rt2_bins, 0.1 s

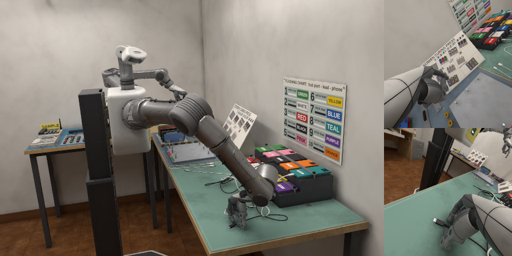R 372 -525 4, -13 -6 -99, -27 96 -2, 7, tips 17 34 122, 18 67 124, 7 47 80, -11 44 71. L 379 406 283, 0 0 -100, -97 23 0, 0, tips 27 -86 102, 31 -119 131, 6 -43 70, -10 -41 63. Base. Camera -5 -1508 633, 22 95 -24, 97 -24 -5

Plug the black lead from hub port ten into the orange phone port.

0 128 128 128 128 128 128 238 128 128 128 128 128 128 128 128 128 128 128 128 128 128 128 128 128 128 255 128 128 128 128 128 128 128 128 128 128 128 128 128 128 128
